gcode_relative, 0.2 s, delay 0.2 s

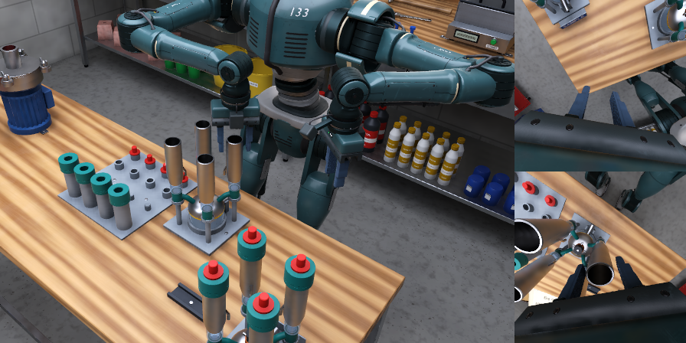R 348 45 255, 0 0 -100, -68 73 0, 56. L 357 322 306, 0 0 -100, -62 -79 0, 38. Base. Camera 1140 658 949, -65 -45 -61, -59 81 4

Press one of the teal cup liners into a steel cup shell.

T1 G91 G1 X0.2 Y-0.2 Z1.0 A0.0 B0.2 C0.0 S14.9
